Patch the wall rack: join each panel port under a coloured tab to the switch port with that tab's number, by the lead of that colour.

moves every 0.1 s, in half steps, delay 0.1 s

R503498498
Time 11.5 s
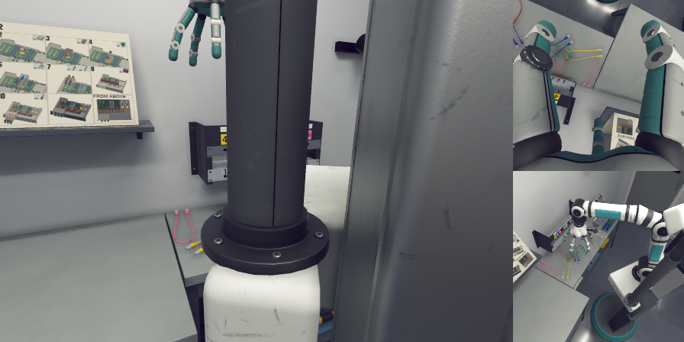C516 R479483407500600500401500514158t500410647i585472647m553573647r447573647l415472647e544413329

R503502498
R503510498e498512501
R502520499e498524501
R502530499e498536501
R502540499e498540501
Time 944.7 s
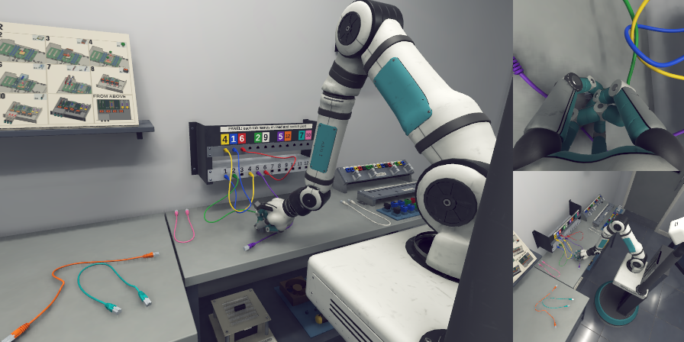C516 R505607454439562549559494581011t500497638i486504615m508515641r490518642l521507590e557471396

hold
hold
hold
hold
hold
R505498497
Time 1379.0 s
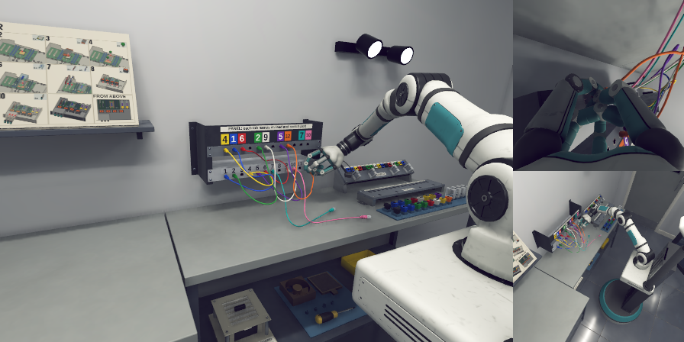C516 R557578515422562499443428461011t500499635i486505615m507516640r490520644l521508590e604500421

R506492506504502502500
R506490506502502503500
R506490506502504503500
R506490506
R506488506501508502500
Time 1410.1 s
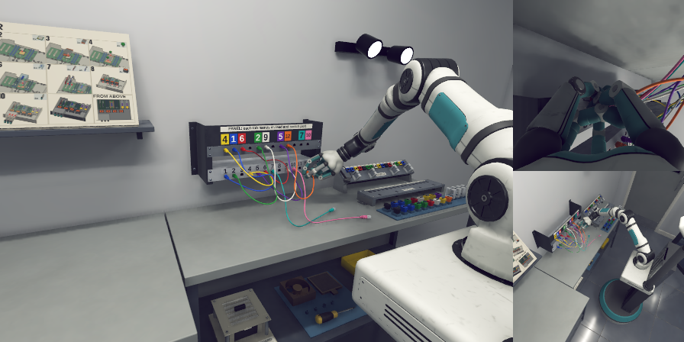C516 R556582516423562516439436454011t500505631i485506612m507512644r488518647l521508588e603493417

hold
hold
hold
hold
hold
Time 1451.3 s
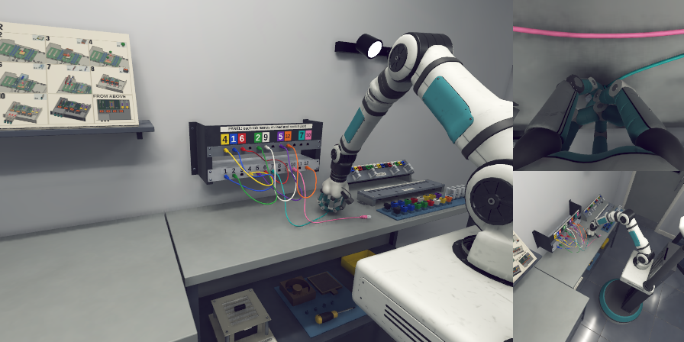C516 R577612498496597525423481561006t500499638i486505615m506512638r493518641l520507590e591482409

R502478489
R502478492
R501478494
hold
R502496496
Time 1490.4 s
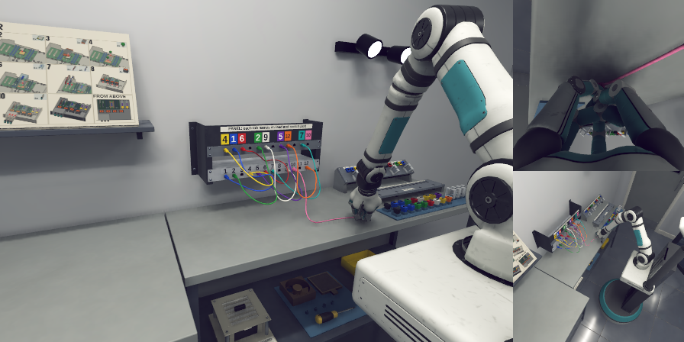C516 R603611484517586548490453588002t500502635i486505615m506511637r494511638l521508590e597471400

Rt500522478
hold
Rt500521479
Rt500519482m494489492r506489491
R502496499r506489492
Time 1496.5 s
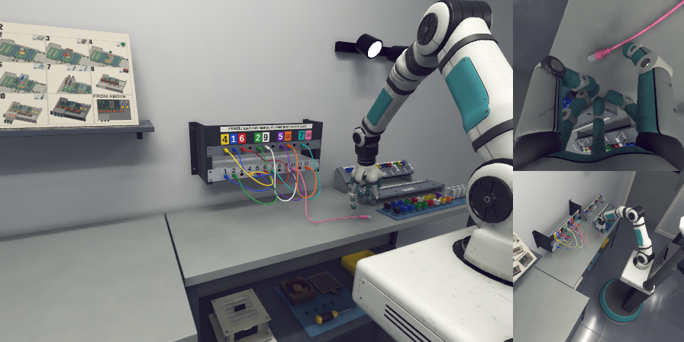C516 R607595487519597517485486598022t500481632i557482652m511515633r489516633l497499645e599469398

Ri480506498l513504489
Ri480507496l509503491
Ri481507495l506502492
Ri481506494l505503493
Ri482506492l505503493
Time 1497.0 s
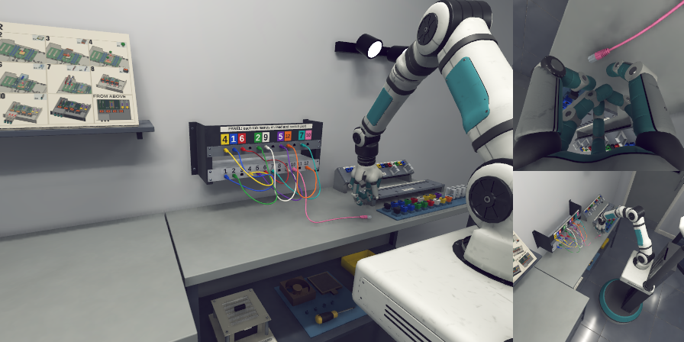C516 R607595487519597517485486598023t500481632i528491648m511516633r489516633l513503632e599469398

Ri482506491l504503493
Ri483505490l503502493
Ri484505489l502502494
Ri485505488l502501494
Ri486505487l502500494
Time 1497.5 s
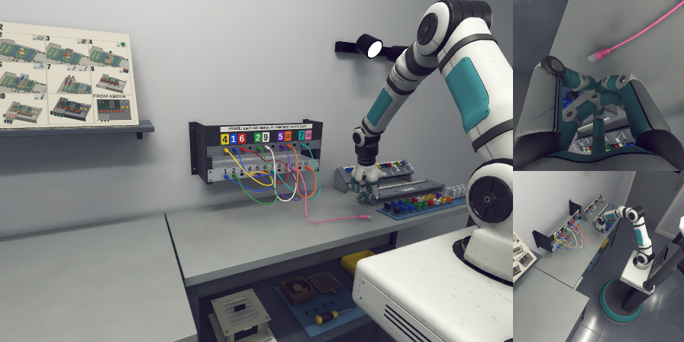C516 R607595487519597517485486598023t500481632i503498635m511516633r489516633l519507621e599469398

Ri487505486l501500494
Ri487505486l501499494
Ri488505486l501499494
Ri488504485l500499494
Ri488504485l500499495
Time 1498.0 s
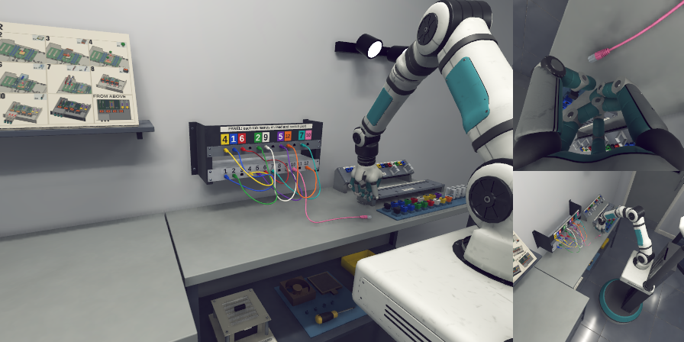C516 R607595487519597517485486598022t500481632i493502627m511515633r489516633l522508607e599469398

Ri489504485l499498495
Ri491504486l498498496
Rl498498496
Ri494503488l498498496
Ri495503489
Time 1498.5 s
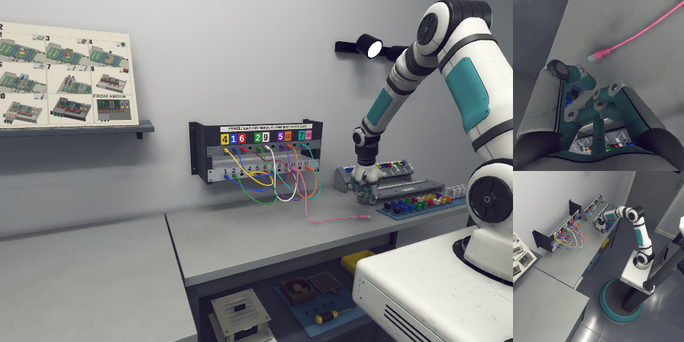C516 R607595487519597517485486598023t500480633i486504618m511515633r489516633l522508594e599469398

R494512492503504501500
R487532485510510500500
R482546481514512500500l499499503
R483546482514512500500
R490540490510510500500
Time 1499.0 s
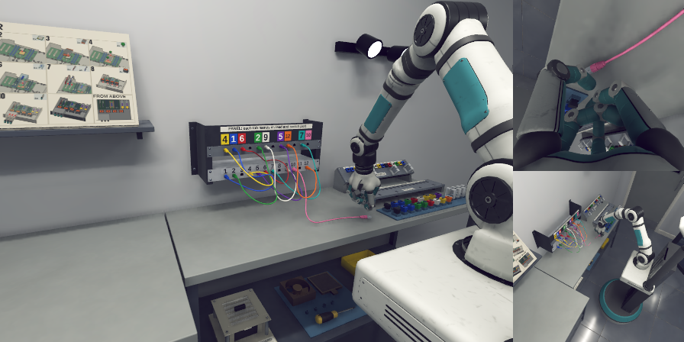C516 R604602485521595522491479597022t500481632i486504615m511515633r489516633l521508590e597470398

R499534498
R505526504502502499500
R506520506
R505516504
R503512501
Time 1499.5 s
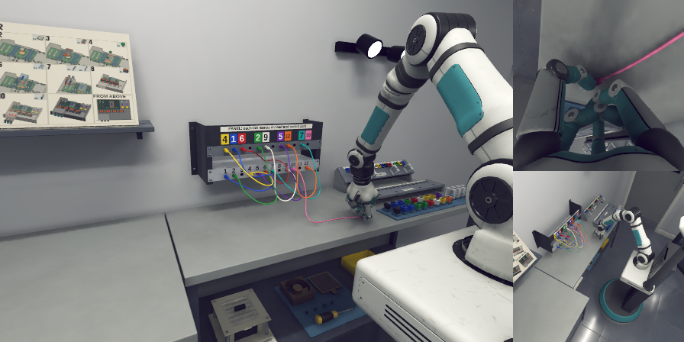C516 R604609485522594524495476597022t500481632i486504615m511515633r489516633l521508590e596474402

R502510499
R502508499
R502506499
hold
hold
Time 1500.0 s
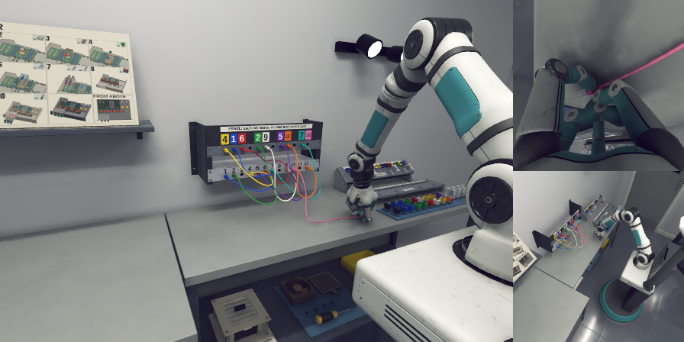C516 R604613485522594525495476597022t500481632i486504615m511515633r489516633l521508590e596476404

hold
Rt500501500
hold
Rt500503502m497496501r503496501
Rt500513505m495493501r505493501
Rt500518497m495493501r505493501
Rt500523487m494492499r505492499
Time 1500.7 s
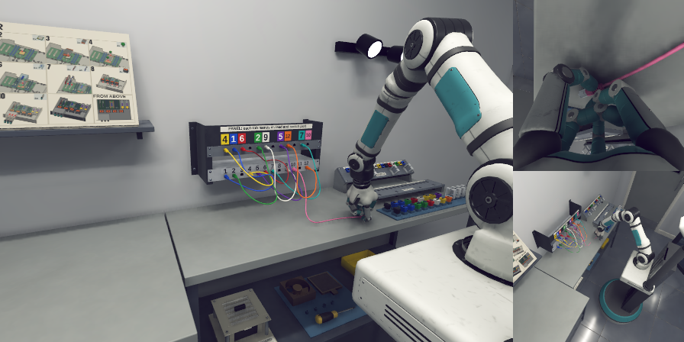C516 R604613485522594525495476597015t500485635i486504615m509513634r491513634l521508590e596476404

Rt500525481m494491497r505491499
Rt500524480m493491496r503489498
Rt500522478m493489493r502487495
Rt500522478r503485491
Rt500522478
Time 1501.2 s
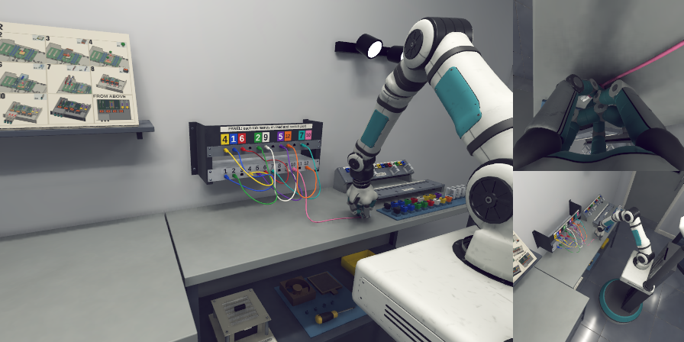C516 R604612486522594525495476597003t500502633i486505614m505512637r492512639l521508589e596475404

hold
R502502496t500522476
Rr505485490
hold
Ri495500493
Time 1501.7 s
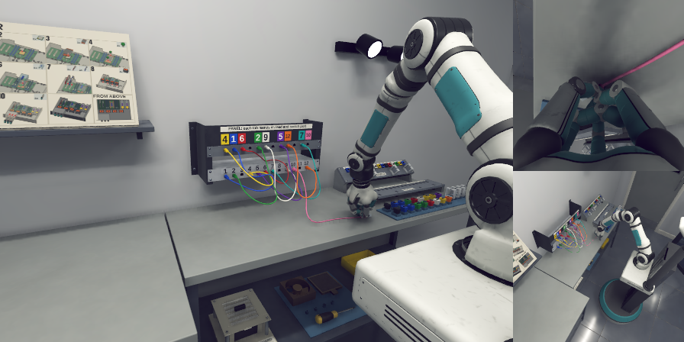C516 R604612485522594525495476597006t500505634i486506614m505513639r491512639l521508589e596475404

hold
Rt500520479
Rt500518484m496488492
R502500496t500518483
R504498495501500502500
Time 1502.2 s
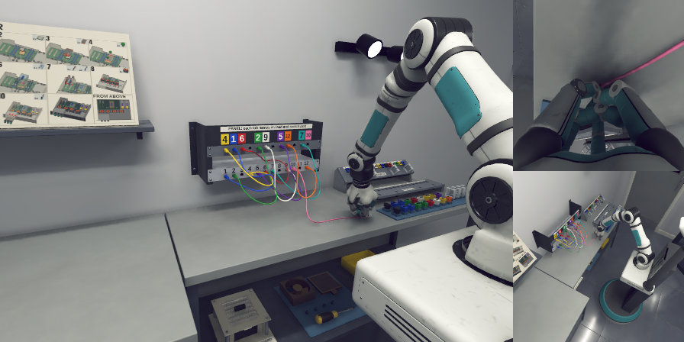C516 R604612485522594525495476597008t500506635i486505614m505514639r490511639l521508589e596475404

R503494493t500517483m496488492
R500488493
R496482493t500517482
R494480492t500516481
R494478492t500516482
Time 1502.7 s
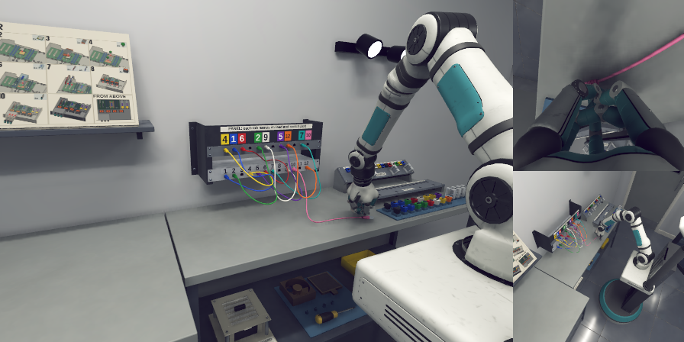C516 R603609484521594525495475597008t500507634i486506614m506516639r488504637l521508589e596474402

R496478493t500515485m497487493
R498484494
Rm497488493
hold
hold
R513478505491500501500t500499494i521492524m496489494r506498497l481492540
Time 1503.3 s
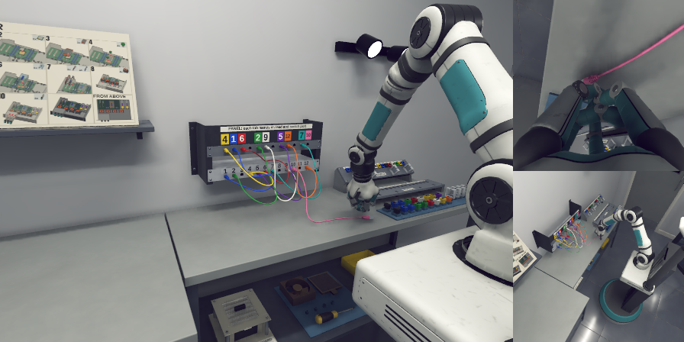C516 R602606483521594525495475597009t500508635i486506614m506516639r488504637l521508589e596471399

R523458513481498501500t500484500i579473539m498492494r504501496l425474564
R528450517477498501500t500482500i624458514m501496494r502504496l374458543
R526456514478498503500t500486496m504502496r500505495
R516472509487498502500t500499490i598475493m507503497r499506496l406469493
R506488501t500494496i529493485m505504499r499507499l467489483
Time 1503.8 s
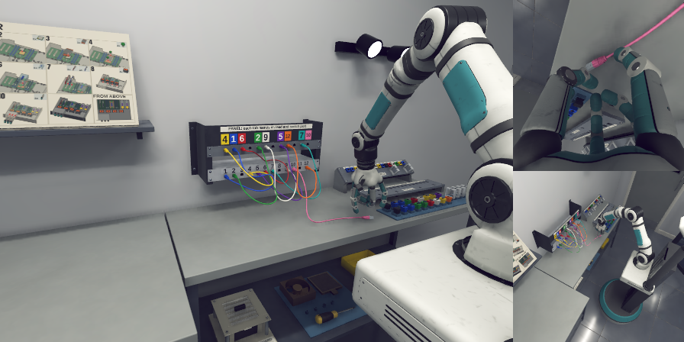C516 R607598485520597513494488599011t500485640i549479654m505512634r490508635l452485654e599471400

R501498497i512497491l487496491
Ri508499493l490496492
Rt500500499i505499496
Ri504499496
Ri503499497
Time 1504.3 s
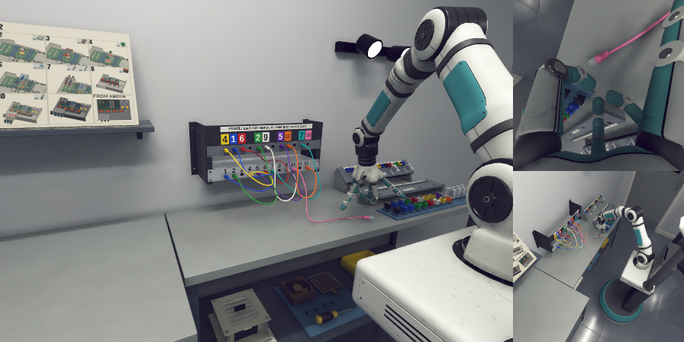C516 R608596486520598509493492599022t500480633i610464632m511515633r489515633l390464632e599472400

Rl499500499
hold
hold
Ri498501502l497499497
Ri487504510l508503507
Rl510504508
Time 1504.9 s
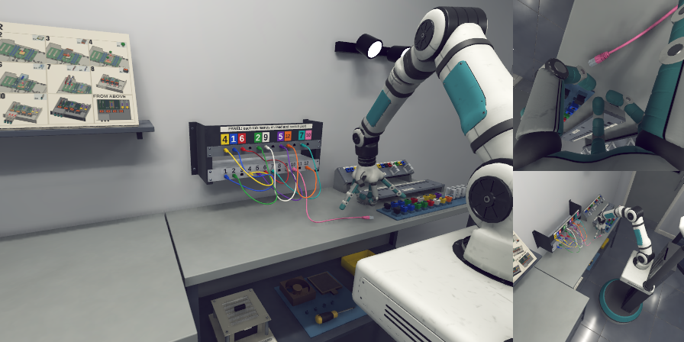C516 R608596486520598509493492599022t500481632i613464629m511515633r489515633l389464631e599472400

Ri489504508l517506513
Ri491503505l518506512
Rl519506510
Rl520506509
Rl520506508
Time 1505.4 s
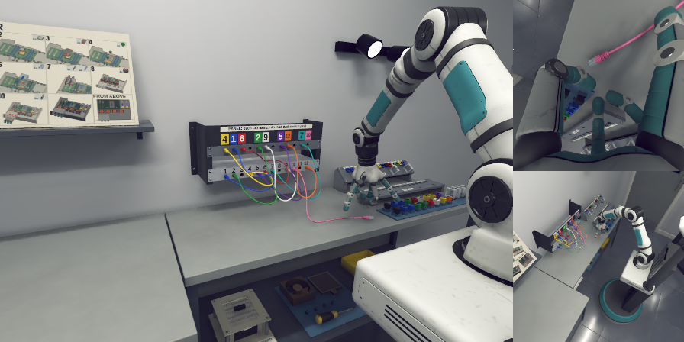C516 R608596486520598509493492599022t500481632i597469641m511515633r489515633l409471646e599472400

Rl521507506
Rl521507505
Rl521507503
Rl521507501
Ri493502504l521507500
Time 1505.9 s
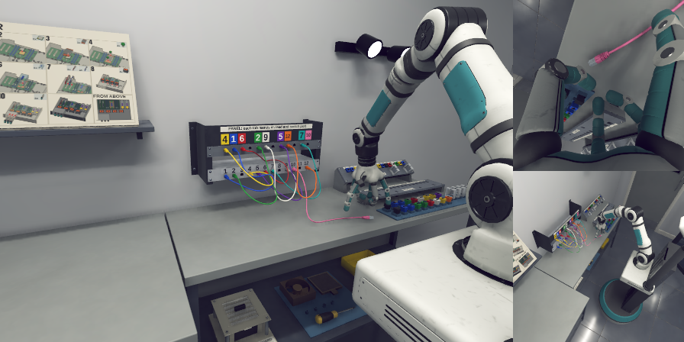C516 R608596486520598509493492599022t500481632i595469641m511515633r489515633l440480655e599472400

Ri486504506l521507498
Ri480506508l521507497
Ri480506507l520506495
Ri480507505l520506494
Ri480507503l519506492
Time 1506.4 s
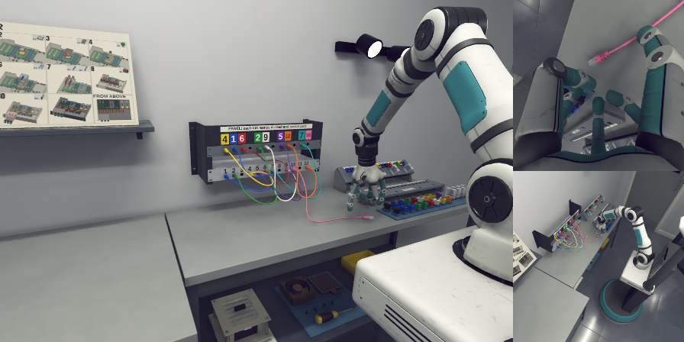C516 R608596486520598509493492599021t500481633i577475649m511515633r489515633l471491653e599472400

Ri479507502l518506491
Ri480507500l518506490
Ri480506499l517506489
Ri480506497l516505488
Ri480506496l515505487
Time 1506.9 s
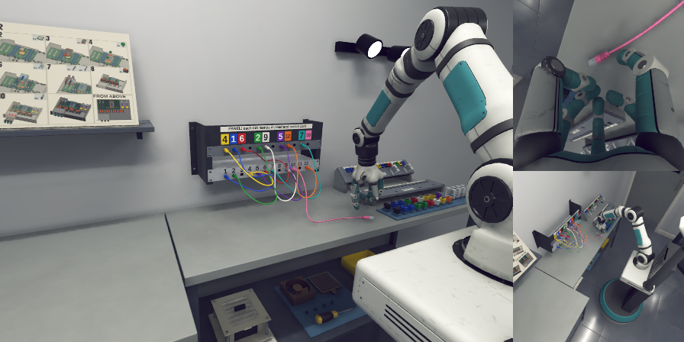C516 R608596486520598509493492599022t500481632i547485652m511515633r489515633l498499640e599472400

Ri481506495l514505486
Ri482506493l512504486
Ri482506492l509503488
Ri483506491l505502490
Ri484505490l503501492
